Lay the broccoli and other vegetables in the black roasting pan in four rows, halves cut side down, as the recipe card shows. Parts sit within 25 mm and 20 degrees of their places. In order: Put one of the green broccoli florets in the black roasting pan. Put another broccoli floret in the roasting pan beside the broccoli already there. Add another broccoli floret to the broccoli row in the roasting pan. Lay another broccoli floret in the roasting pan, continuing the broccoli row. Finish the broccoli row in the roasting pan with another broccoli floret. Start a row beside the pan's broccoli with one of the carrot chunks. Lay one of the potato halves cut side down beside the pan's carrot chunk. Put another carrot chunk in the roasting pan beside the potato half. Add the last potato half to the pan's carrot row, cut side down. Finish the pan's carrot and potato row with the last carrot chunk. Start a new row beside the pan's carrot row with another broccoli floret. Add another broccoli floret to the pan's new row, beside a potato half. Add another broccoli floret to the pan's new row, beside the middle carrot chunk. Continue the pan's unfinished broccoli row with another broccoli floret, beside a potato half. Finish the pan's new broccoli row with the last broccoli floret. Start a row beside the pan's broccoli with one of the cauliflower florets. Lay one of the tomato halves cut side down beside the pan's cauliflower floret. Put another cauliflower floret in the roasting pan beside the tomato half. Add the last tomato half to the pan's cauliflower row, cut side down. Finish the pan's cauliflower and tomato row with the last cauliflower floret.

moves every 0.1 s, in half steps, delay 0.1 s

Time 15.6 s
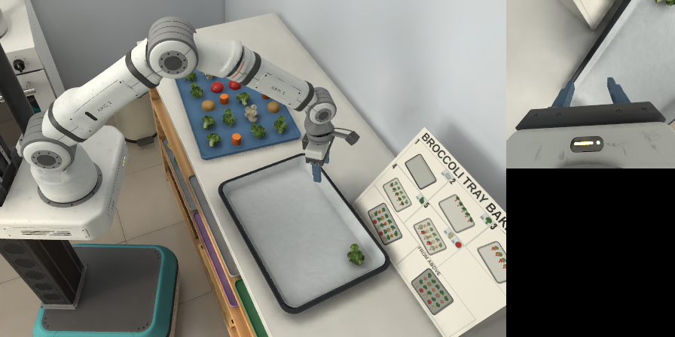C551 R556737441517598493464500407063e466633433

R459500605502492504500
R459498605502492506500
R459500605502490506500
R459500605502490506500
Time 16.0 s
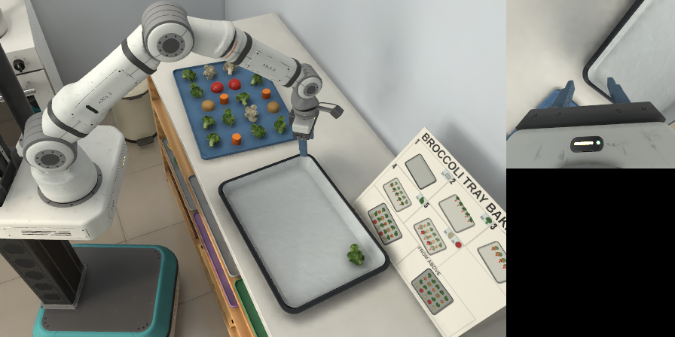C551 R547737464514599495470500405063e462631443

R458500603502492506500
R458500603502492506500
R459500605502492504500
R459498607502492504500
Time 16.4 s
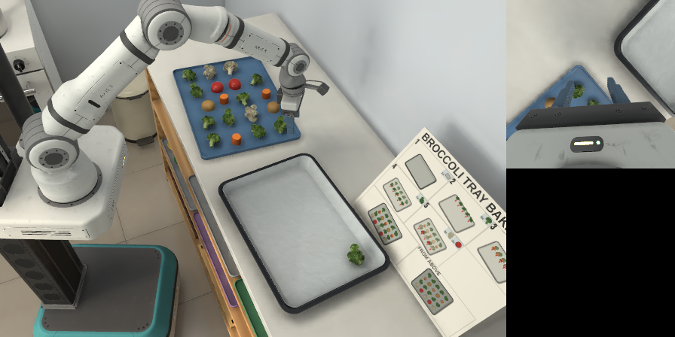C551 R538737486511599497476500403063e459632453

R457498606502492506500
R458500603502492506500
R458502603502492506500
R459500605502490504500
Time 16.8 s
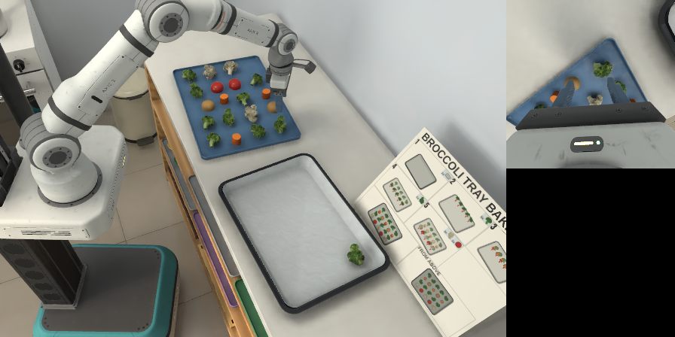C551 R529737509508600498481500402063e455634464

R459500605502490504500
R456502604502492506500
R458506603502492506500
R460510603500492504500
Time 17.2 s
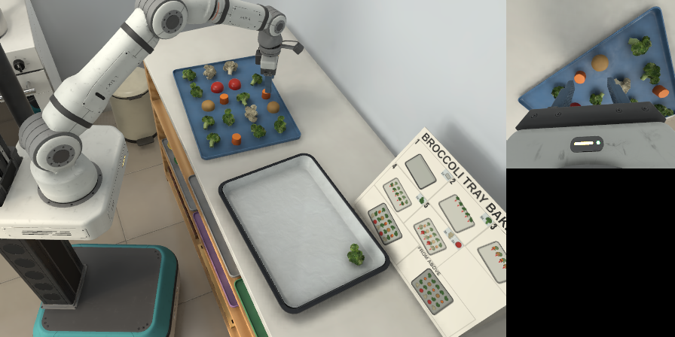C551 R521737531505600499488500401063e453640475

R461514596500492504500
R466520585502492506500
R475520560502494504500
R485518536501494502500
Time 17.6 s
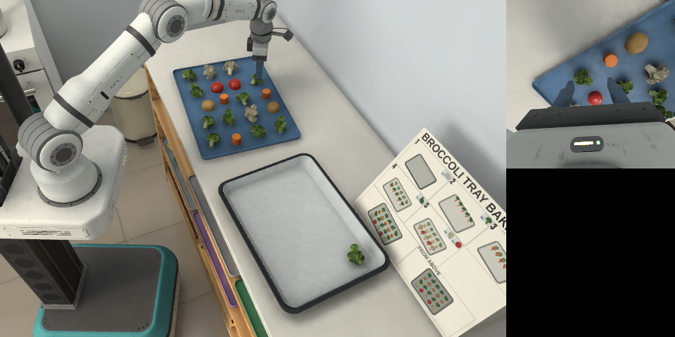C551 R513741551501600500494500400063e451651487

R492512518
R497506508
R499502503
hold
